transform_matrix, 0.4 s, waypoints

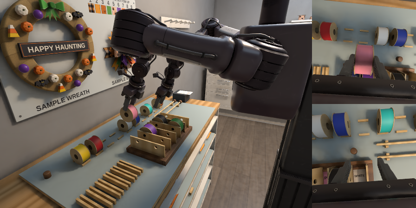R 542 -117 153, 42 0 -91, 1 -100 0, 60. L 582 105 212, 42 0 -91, 0 -100 0, 40. Base. Camera 72 709 527, 47 -80 -37, -87 -50 -3
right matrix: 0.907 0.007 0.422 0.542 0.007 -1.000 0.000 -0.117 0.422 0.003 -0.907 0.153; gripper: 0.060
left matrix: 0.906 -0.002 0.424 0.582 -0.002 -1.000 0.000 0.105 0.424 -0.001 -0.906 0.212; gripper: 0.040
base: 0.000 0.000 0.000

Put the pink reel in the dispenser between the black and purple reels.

right matrix: 0.905 0.007 0.425 0.672 0.007 -1.000 0.002 -0.192 0.425 0.001 -0.905 0.138
left matrix: 0.907 -0.002 0.421 0.490 -0.003 -1.000 0.001 0.022 0.421 -0.002 -0.907 0.200; gripper: 0.031
